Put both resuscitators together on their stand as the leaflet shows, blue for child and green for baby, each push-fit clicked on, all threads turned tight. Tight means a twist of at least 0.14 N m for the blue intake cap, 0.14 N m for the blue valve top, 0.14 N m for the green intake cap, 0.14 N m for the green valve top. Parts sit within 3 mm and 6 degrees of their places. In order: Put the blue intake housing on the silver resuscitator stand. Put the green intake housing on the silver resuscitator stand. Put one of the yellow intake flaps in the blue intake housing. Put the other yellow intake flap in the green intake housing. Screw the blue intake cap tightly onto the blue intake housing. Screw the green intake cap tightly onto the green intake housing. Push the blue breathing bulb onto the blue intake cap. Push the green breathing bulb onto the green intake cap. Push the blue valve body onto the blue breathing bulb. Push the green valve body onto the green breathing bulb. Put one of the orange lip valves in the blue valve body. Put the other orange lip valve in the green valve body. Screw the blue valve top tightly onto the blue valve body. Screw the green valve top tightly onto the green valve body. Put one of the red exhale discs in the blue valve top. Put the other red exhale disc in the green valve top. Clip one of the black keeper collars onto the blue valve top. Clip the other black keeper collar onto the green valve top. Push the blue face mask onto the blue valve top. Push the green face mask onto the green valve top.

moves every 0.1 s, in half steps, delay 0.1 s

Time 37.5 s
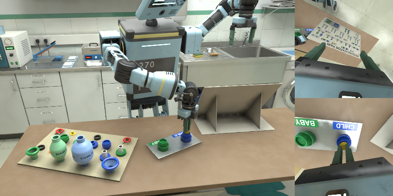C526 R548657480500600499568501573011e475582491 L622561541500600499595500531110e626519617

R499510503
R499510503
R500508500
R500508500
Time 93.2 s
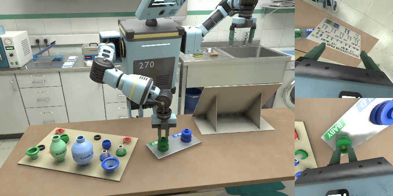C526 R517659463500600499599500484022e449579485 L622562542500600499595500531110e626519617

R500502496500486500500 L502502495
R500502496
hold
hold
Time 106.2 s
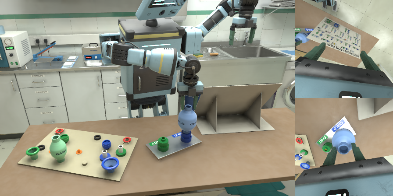C526 R548626480500600499600500508047e472562490 L622562541500600499595500531110e626519617

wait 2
R499480498
R495460498
R471456492e471468497
R444468486
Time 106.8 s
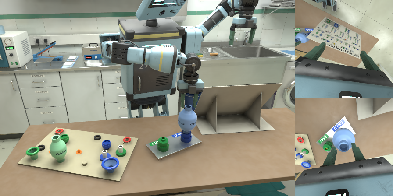C526 R548622480500600499600500508047e472560490 L622562541500600499595500531110e626519617

R412480477
R392494472
R381500468e388494487
R381504468501500502503e388496496
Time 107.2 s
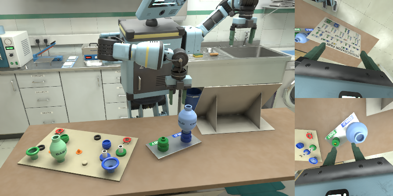C526 R527617475500600499600500508047e448556486 L622562541500600499595500531110e626519617

R380508471e389502502
R380512471e390510509
R381512468e392512517
R378512467e395512524
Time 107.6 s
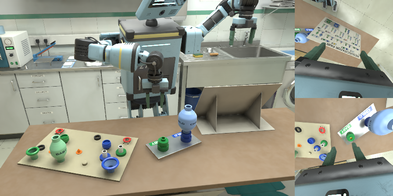C526 R501619469500600499600500508050e424557489 L622562541500600499595500531110e626519617

R380514471e401514530
R379514469e406516536
R381512468e411516541
R379514469e417518544
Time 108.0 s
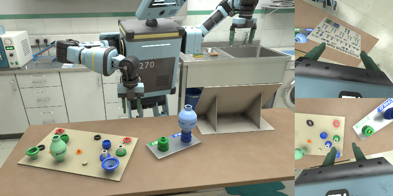C526 R475622463500600499600500508050e403560497 L622562541500600499595500531110e626519617

R379516469e424520545
R381512468e432518548
R379516469e440520546
R382514470500500500500e450516543
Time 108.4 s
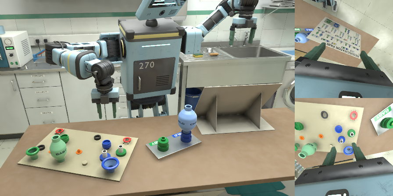C526 R449625456500600499600500508050e388565507 L622562541500600499595500531110e626519617

R380518471e455516543
R381516468
R384518469
R387520472
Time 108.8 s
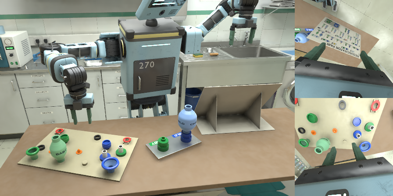C526 R423628450501600500600500508050e380568515 L622562541500600499595500531110e626519617

R401522476
R420522480
R443522484
R463522489
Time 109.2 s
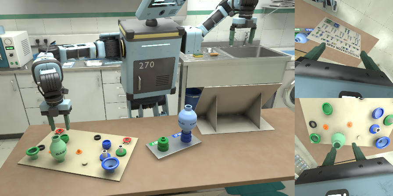C526 R403633446500600500600500508050e377571518 L622562541500600499595500531110e626519617

R482518496
R495510498
R500504500
hold
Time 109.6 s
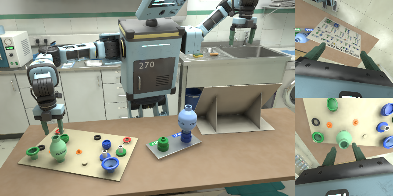C526 R399636445500600499600500508050e377571518 L622562541500600499595500531110e626519617

hold
hold
R500516500502500499500
R500530500
R500536500
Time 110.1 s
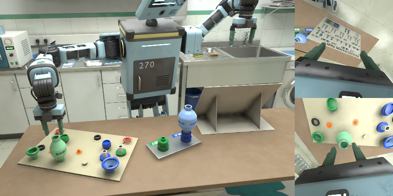C526 R399638445500600500600500508050e378572517 L622562541500600499595500531110e626519617

R502530499e504498496
R502518499
R500506500
hold
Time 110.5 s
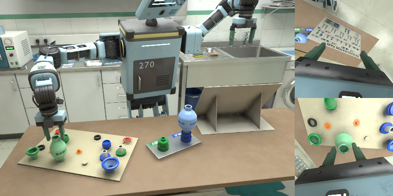C526 R399643444500600500600500508050e379572517 L622562541500600499595500531110e626519617

hold
hold
R500500500500500500460
R500500500500500500460
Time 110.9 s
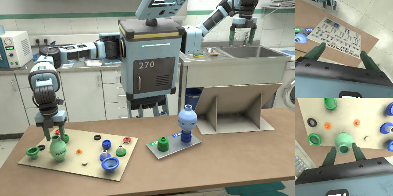C526 R399644445500600500600500508046e378572517 L622562541500600499595500531110e626519617

R500500500500500500460
R500500500500500500467
hold
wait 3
R502478499
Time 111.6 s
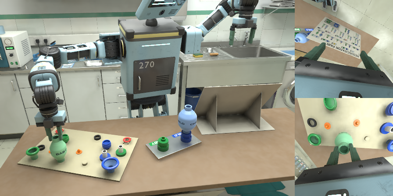C526 R399644445501600500600499508032e378572517 L622562541500600499595500531110e626519617

R507456501
R534452505
R564462510
R585470513
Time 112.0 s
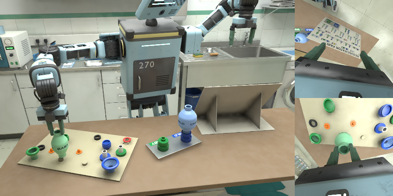C526 R406635446500600500600500508032e378570517 L622562541500600499595500531110e626519617

R595476515
R598480517
R598480517e528482470
R596482517
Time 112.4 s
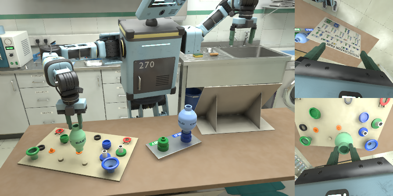C526 R427630449500600500600500508032e383568511 L622562541500600500595500531110e626519617

R596482517
R598482516
R598486517
R598488517e549480464
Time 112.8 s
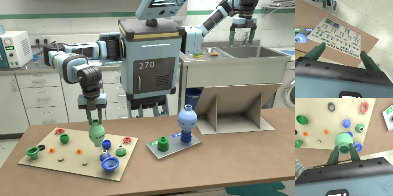C526 R448627452500600500600500508032e392565504 L622562541500600499595500531110e626519617

R598488516
R598488516
R598492517
R598494517
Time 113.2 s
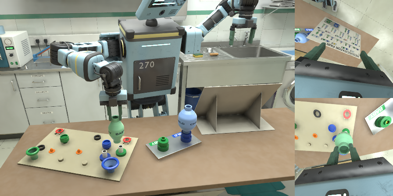C526 R469625456500600500600500508032e404562496 L622562541500600500595500531110e626519617

R598494517e573488467
R600496517e577488470
R600496517e581490475
R598498517e583494478
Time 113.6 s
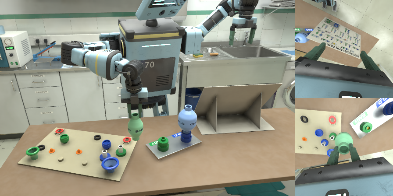C526 R491624459500600500600500508032e421560489 L622562541500600500595500531110e626519617

R598498516e583496483
R593502516e583502487
R586498515e579500492
R567504513
